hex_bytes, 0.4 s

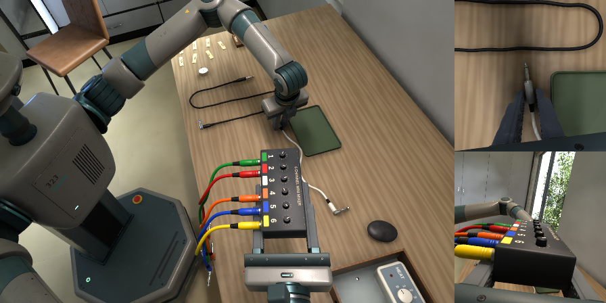R 29 523 281, 4 0 100, 100 -3 -4, 70. L 63 826 696, -9 97 24, 93 -1 36, 21. Camera 1601, -11 80 59, 99 14 0

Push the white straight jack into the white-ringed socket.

80080080080080080087F7FD8057FF800800800FF8
